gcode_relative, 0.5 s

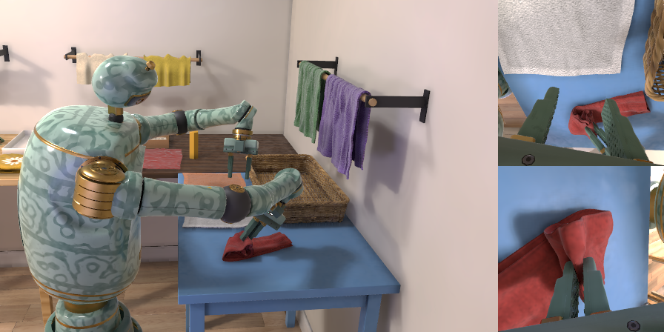R 468 20 47, -60 -7 -80, -79 -11 60, 7. L 471 251 161, -10 -33 -94, 95 -31 0, 47. Base. Camera 261 -1232 715, 15 93 -33, 99 -15 4

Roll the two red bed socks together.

T1 G91 G1 X2.6 Y0.1 Z-2.0 A0.2 B0.8 C1.9 S5.7
